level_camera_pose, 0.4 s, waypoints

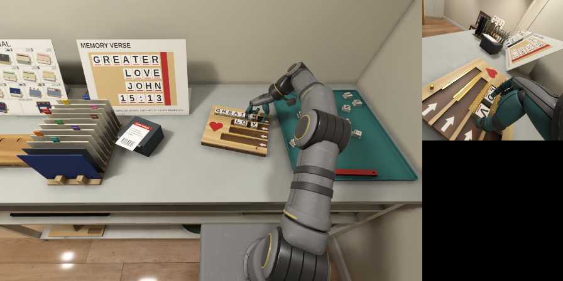R 173 568 539, -6 97 -24, -97 0 23, 33, tips 13 7 104, 13 71 106, 5 36 59. Base. Head 0 53. Camera 634, 0 79 61, 100 0 0
R543642385494597476403500523033t500500500i500500500m500500500 B500500500 E500500

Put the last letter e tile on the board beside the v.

R543639385494597476403500523034t500499500i500501500m500500502
